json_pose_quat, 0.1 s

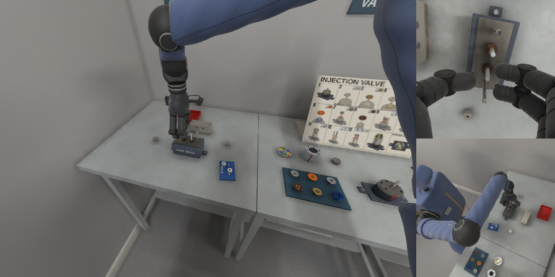R 620 130 100, 0 0 -100, -100 10 0, 21, tips 0 -24 158, 15 20 159, -15 21 159. Base. Head 3 40. Camera 141 2 479, 76 4 -65, 5 -100 0
{"arm": {"position": [0.620, 0.130, 0.100], "rotation": [0.001, -0.672, 0.741, -0.001], "gripper": 0.021, "thumb": [0.000, -0.024, 0.158], "index": [0.015, 0.020, 0.159], "middle": [-0.015, 0.021, 0.159]}, "base": [0.000, 0.000, 0.000], "head": [0.053, 0.701]}

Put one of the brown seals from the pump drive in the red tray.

{"arm": {"position": [0.620, 0.130, 0.089], "rotation": [0.001, -0.672, 0.741, 0.000], "gripper": 0.017, "thumb": [0.000, -0.020, 0.158], "index": [0.015, 0.018, 0.160], "middle": [-0.015, 0.018, 0.160]}, "head": [0.055, 0.701]}
